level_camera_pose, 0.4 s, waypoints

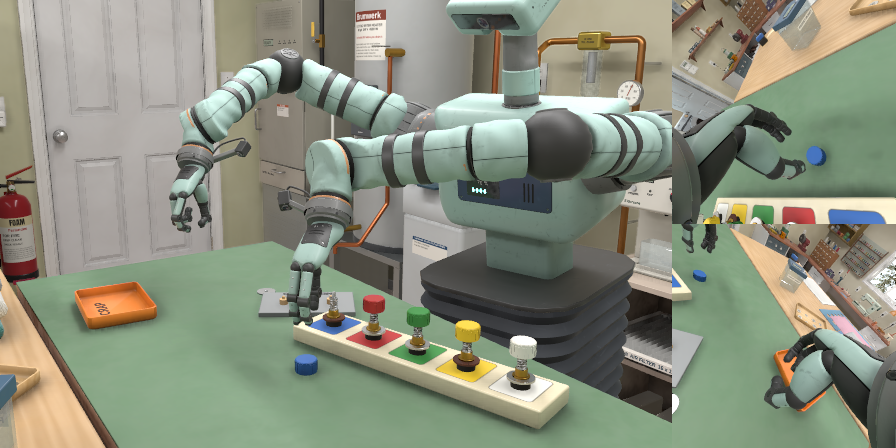R -241 282 1114, 16 98 -8, -43 0 -90, 14, tips 15 20 90, 14 58 91, 5 36 63. L -36 317 833, 0 100 0, 25 0 97, 39, tips 12 -14 105, 20 -65 105, 5 -65 105. Base. Camera 1263, 0 23 97, 100 0 0
R440570529516598492457500410014t500500500i500500500m500500500 L491579458500600500525500597039t500500500i500500500m500500500 B500500500

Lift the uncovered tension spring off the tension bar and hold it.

L496571473500600500525500597022t500492500i500510500m500509500
